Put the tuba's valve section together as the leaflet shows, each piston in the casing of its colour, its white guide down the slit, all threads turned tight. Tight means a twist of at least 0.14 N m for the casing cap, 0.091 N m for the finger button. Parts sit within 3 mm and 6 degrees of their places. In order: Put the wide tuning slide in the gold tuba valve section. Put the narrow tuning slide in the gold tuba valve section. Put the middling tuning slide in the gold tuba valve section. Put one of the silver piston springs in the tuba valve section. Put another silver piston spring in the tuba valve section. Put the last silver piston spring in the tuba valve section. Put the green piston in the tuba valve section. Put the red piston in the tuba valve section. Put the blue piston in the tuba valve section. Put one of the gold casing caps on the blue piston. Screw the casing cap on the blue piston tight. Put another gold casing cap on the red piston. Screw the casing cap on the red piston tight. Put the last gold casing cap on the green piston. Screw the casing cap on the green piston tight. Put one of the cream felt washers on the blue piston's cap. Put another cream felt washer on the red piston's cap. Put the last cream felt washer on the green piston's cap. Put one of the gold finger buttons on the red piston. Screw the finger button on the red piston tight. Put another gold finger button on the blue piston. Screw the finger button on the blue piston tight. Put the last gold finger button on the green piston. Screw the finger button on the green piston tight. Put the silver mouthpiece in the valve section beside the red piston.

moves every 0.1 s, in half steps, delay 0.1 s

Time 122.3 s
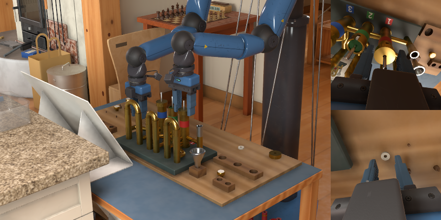C520 R468690731500600500433500574035e524617786 L508663668500600500577500436047e578612705

L501500502500394500500
L500500500500392500500
L500500500500394500500
L500498500500394500500
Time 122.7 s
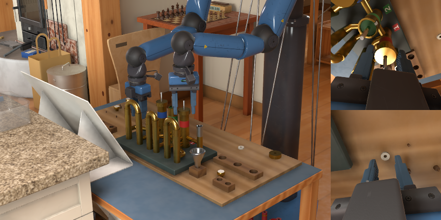C520 R468690731500600500433500574035e524617786 L508663668500600500599500511047e578612705

L500498500500394500500
L500500500500394500500
L500500500501394502500
L501500502501394502500
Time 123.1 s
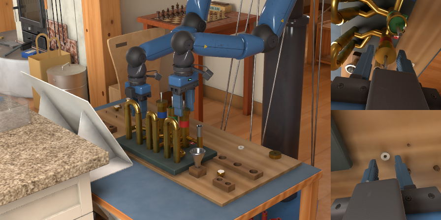C520 R467690731500600500433500574035e524617786 L507663668500600500560500580047e578612705

L503500501500394500500
L500498500502392499500
L500498500502394499500
L500500500500394500500
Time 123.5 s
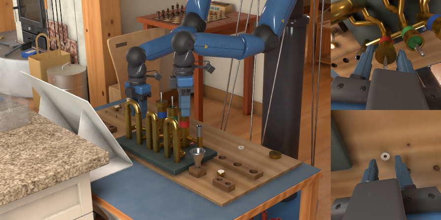C520 R468690731500600500433500574035e524617786 L508663668500600500482500598047e578612705

L500500500500394500500
L500500500500394500500
L500500500500394500500
L500498500501394502500
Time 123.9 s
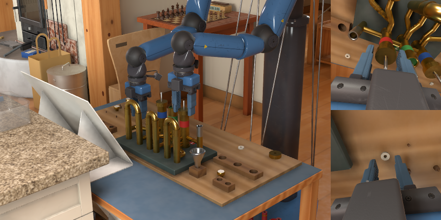C520 R467690731500600500433500574035e524617786 L508663668500600500416500554047e578612705

L500498500501394502500
L501500502500394500500
L501500502500400500460
L500500500500438500460
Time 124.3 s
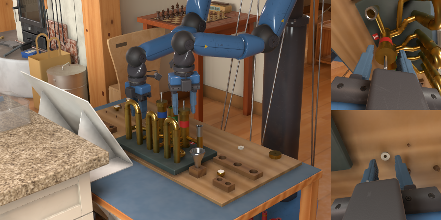C520 R468690731500600500433500574035e524617786 L507663668500600500403500476047e578612705

L500500500500480500460
hold
L500498500500500500460
hold
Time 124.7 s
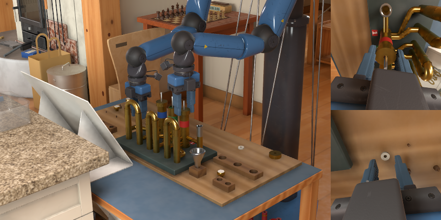C520 R467690731500600500433500574035e524617786 L507663668500600500413500450039e578612706

L500498500500508500500
L500498500500546500500
L500498500500586500500
L500500500500604500500
